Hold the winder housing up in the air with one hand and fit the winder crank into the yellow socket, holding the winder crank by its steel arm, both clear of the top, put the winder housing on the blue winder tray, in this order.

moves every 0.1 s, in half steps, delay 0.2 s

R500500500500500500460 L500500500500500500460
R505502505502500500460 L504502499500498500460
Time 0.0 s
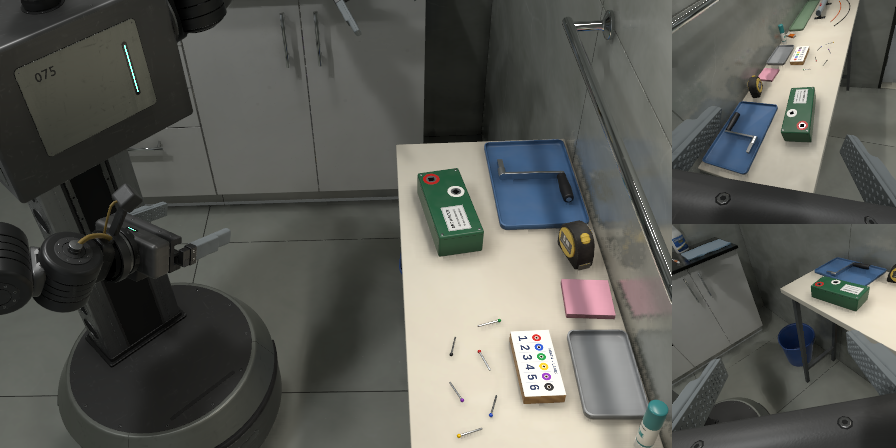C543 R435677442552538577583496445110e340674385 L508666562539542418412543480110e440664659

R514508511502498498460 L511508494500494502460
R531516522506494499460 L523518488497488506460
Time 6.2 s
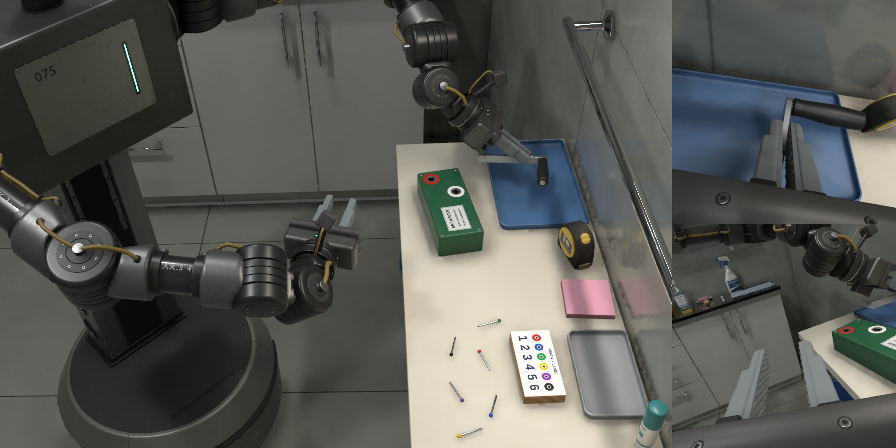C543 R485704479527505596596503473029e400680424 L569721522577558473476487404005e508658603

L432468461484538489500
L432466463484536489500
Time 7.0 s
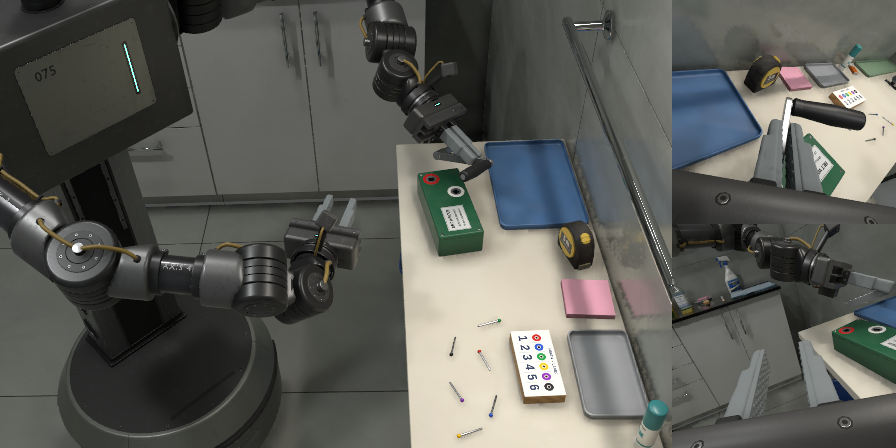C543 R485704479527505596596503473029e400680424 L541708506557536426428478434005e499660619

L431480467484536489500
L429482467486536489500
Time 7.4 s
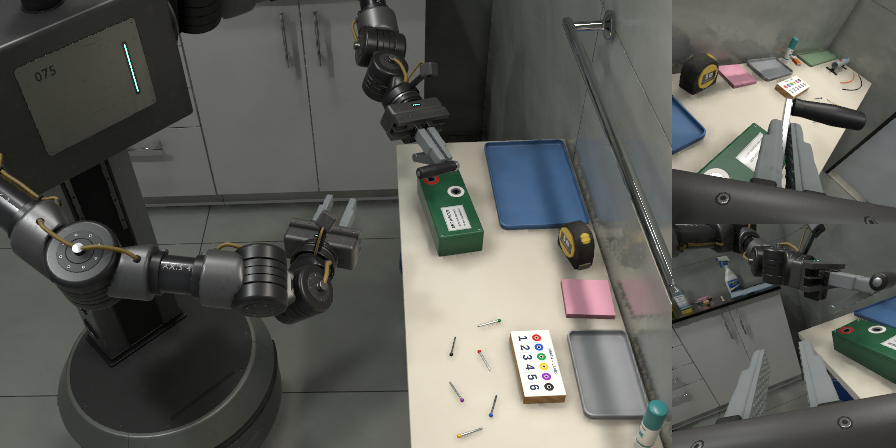C543 R485704479527505596596503473029e400680424 L526703500538523411413478457005e499662620

L429482469484536489500
L429484469486536489500
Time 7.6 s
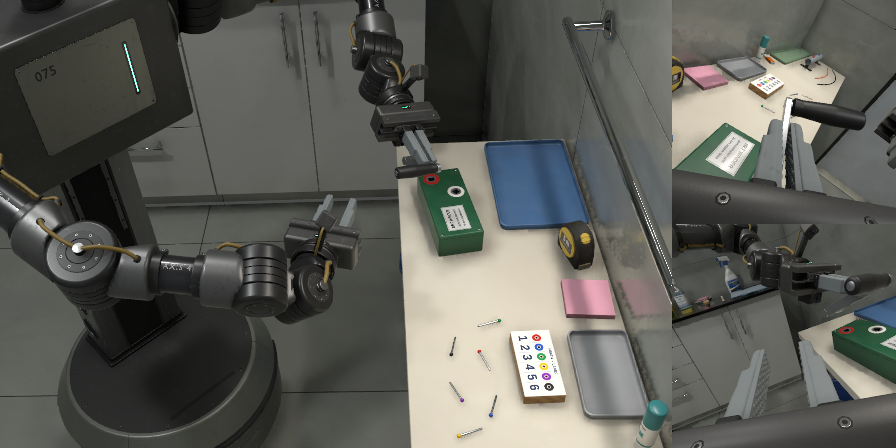C543 R485704479527505596596503473029e400680424 L519702496527517405407480469005e500662618

L428484471486536489500
L428484471486536489500
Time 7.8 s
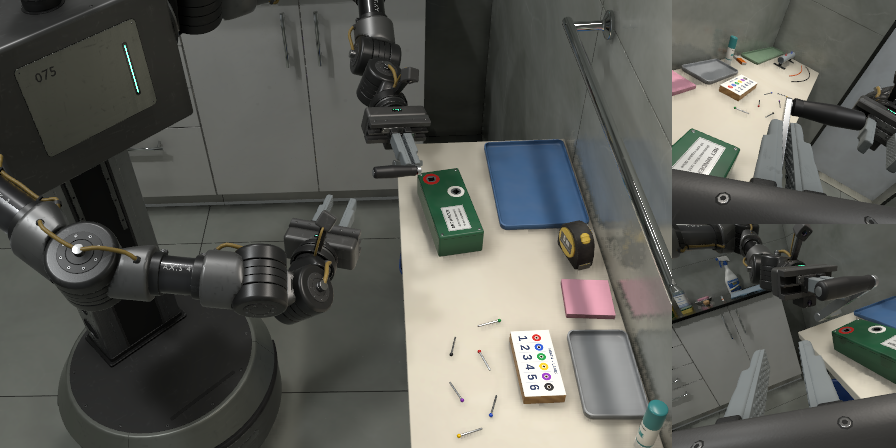C543 R485704479527505596596503473029e400680424 L512700493516511402403483483005e501663616

L426484470486536489500
L429484469486534489500
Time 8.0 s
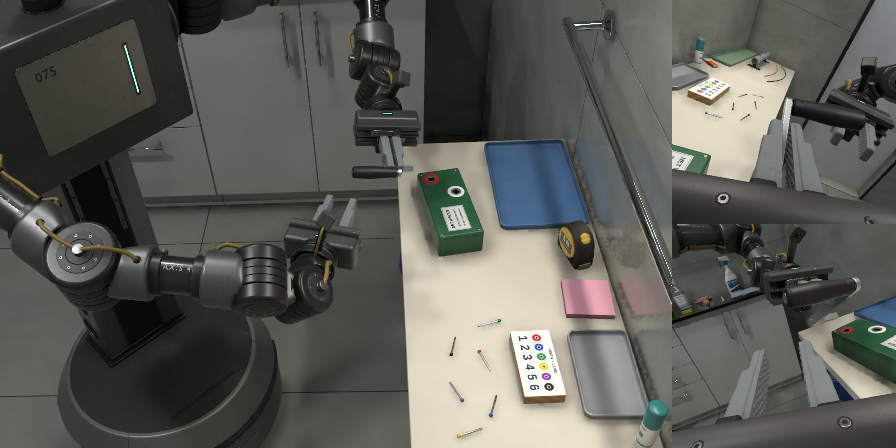C543 R485703479527505596596503473029e400680424 L504699490503506400401486496005e502664614

L433486465487532492500
L444490463489526492500e521510453
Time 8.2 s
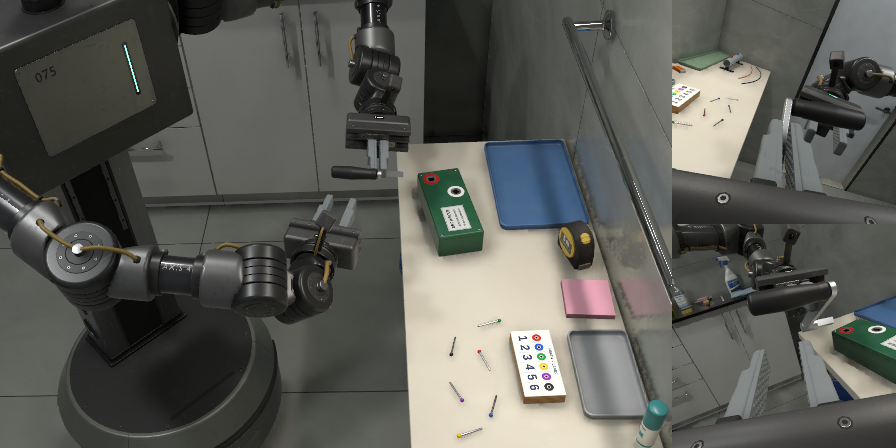C543 R485704479527505596596503473029e400680424 L497697487491501400401490509005e504666610

L456492463493520495500e520504455
L471492468496510497500
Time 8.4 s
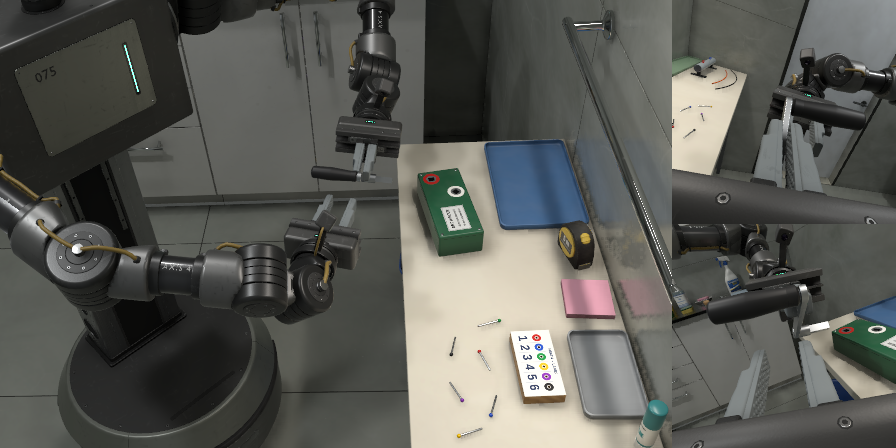C543 R485703479527505596596503473029e400680424 L491696483480497402402493520005e506667606

L484494477498504498500
L492498488
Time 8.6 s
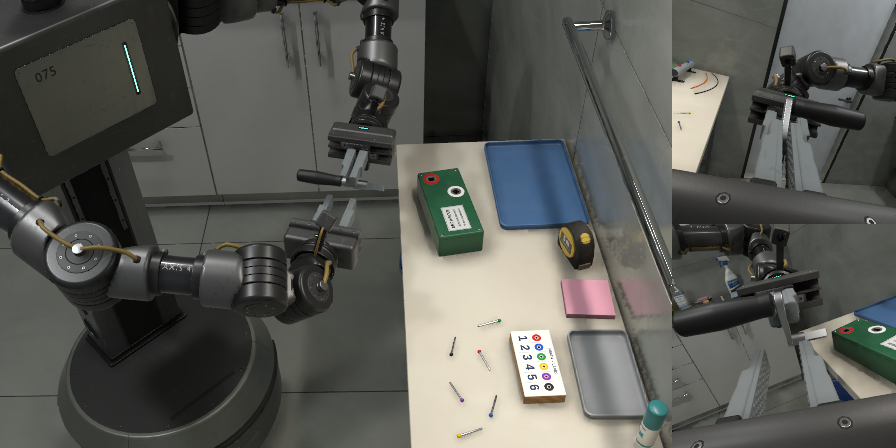C543 R485704479527505596596503473029e400680424 L487695480474495403403496526005e508667602

L497498495
hold
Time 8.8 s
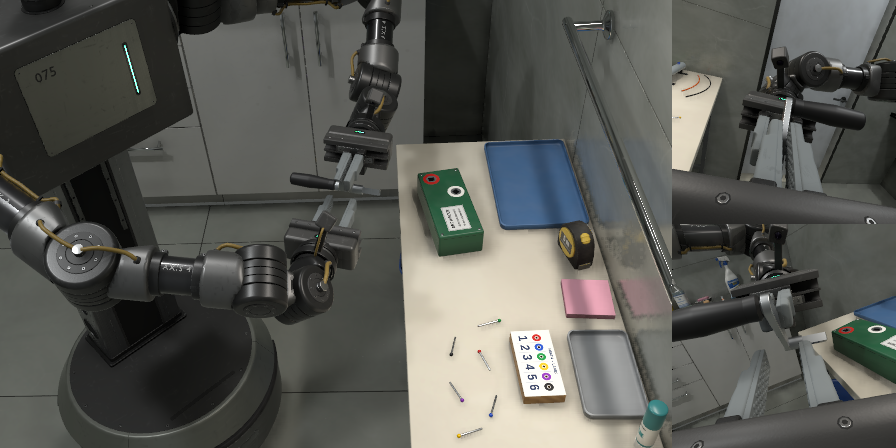C543 R485704479527505596596503473029e400680424 L485695478474495404404497527005e508668600

hold
hold
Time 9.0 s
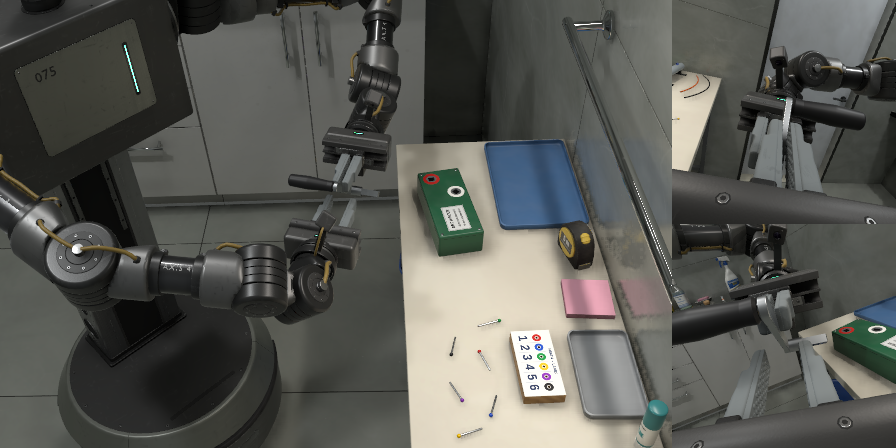C543 R485704479527505596596503473029e400680424 L485695477474495404404497527005e508668600

R501500508502500500500
R503500517
R507502530
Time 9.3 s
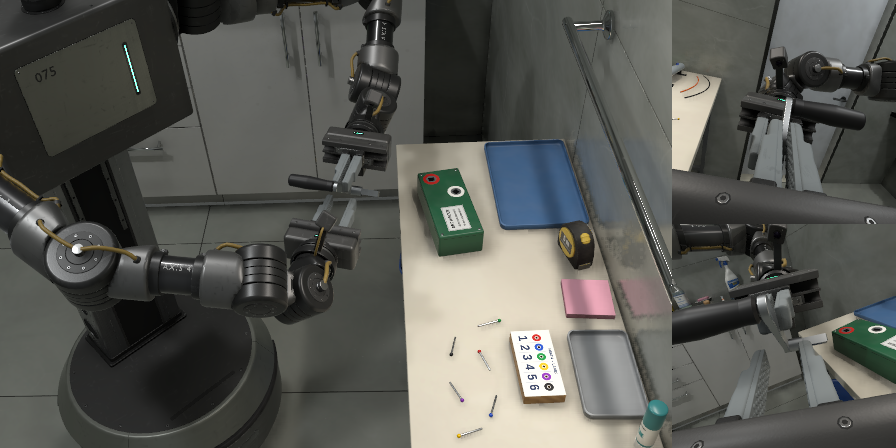C543 R485704479527505596596503473029e400680424 L485695477474495404404497527005e508668600

R510502536
R511502541
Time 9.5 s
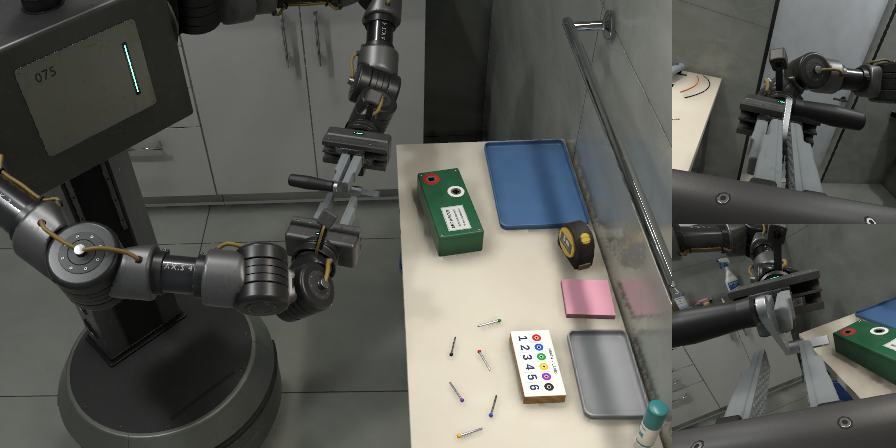C543 R486704482527505596596504473029e401681425 L485695477474495404404497526005e508668600

R510500536
R505500525
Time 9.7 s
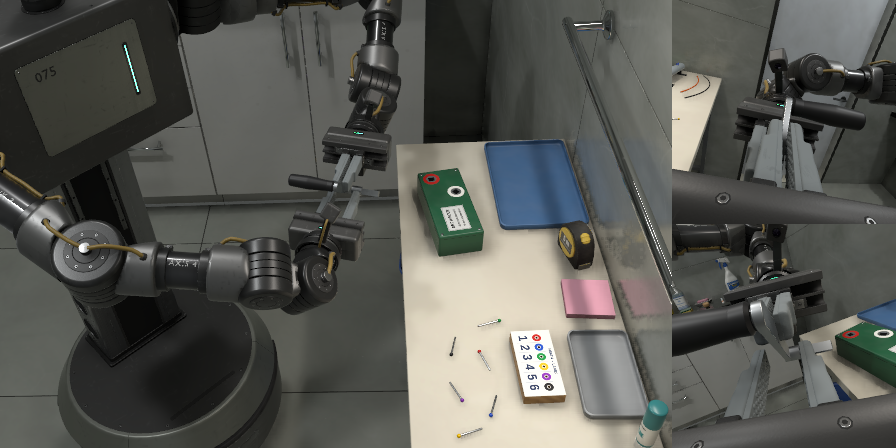C543 R487704485527505596596504473029e402681426 L485695477474495404404497526005e508668600

R503500515
R502500509
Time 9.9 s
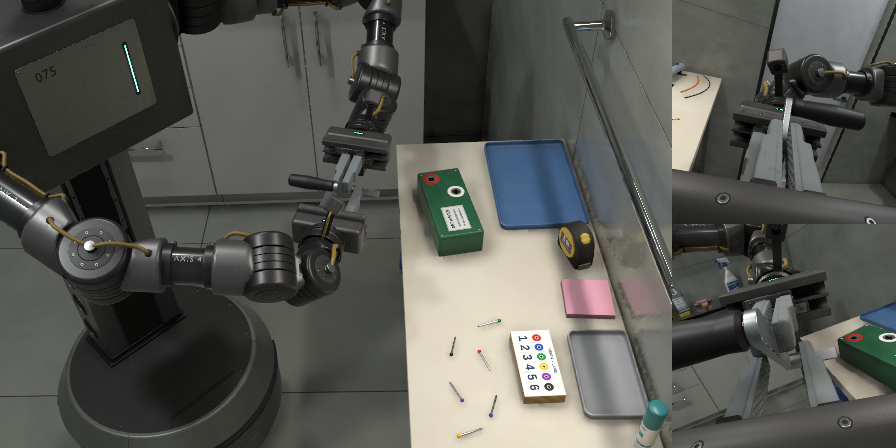C543 R488704489527505596596504473029e403682429 L485695477474495404404497526005e508668600

hold
R500500500
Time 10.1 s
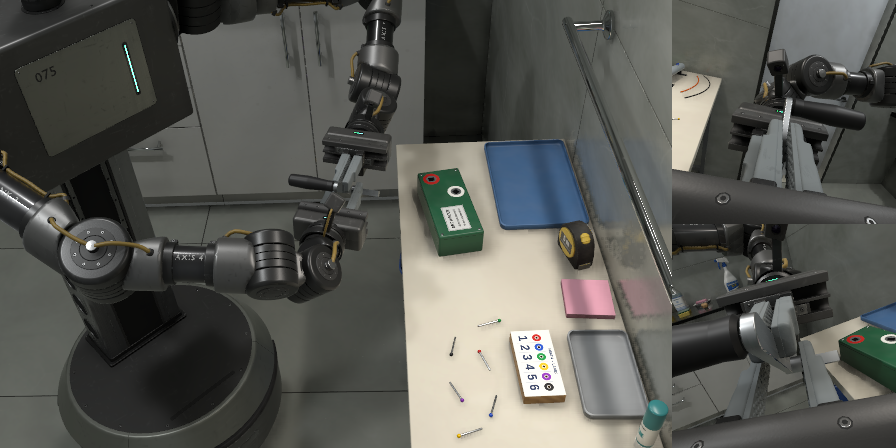C543 R488704490527504596596504473029e403683429 L485695477474495404404497526005e508668600

R498500500500500500472
hold
hold
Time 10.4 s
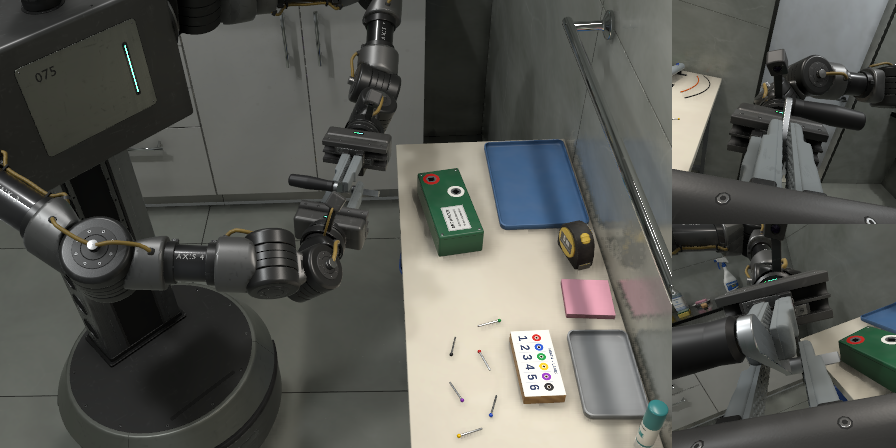C543 R488704490527505596596504473029e403683429 L485695477474495404404497526005e508668600

hold
hold
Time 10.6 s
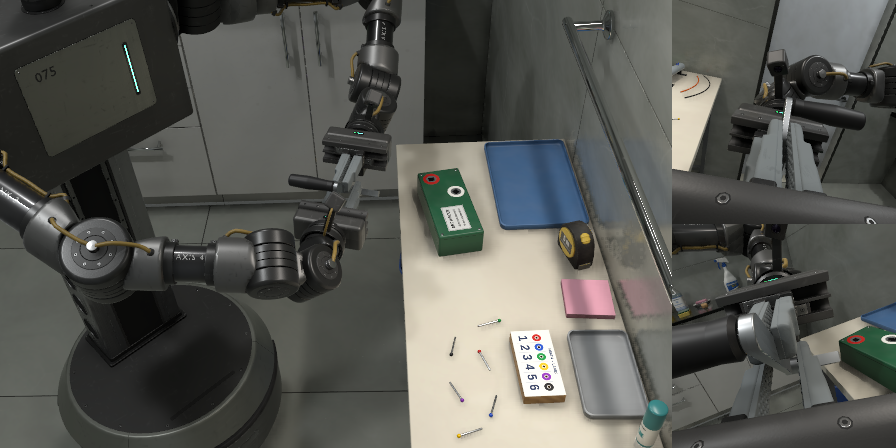C543 R488704490527505596596504473009e403683429 L485695477474495404404497526005e508668600

L500500500
hold
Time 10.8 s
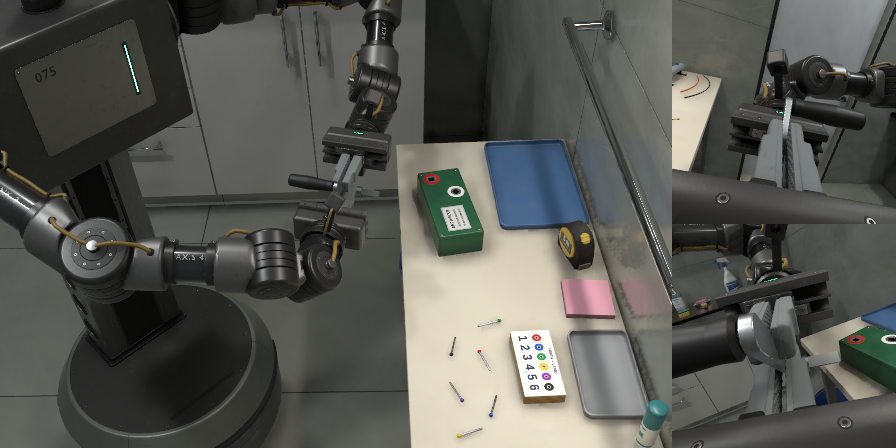C543 R488704490527505596596504473006e403683429 L485695477474495404404497527005e508668600

hold
L500500500500500500523
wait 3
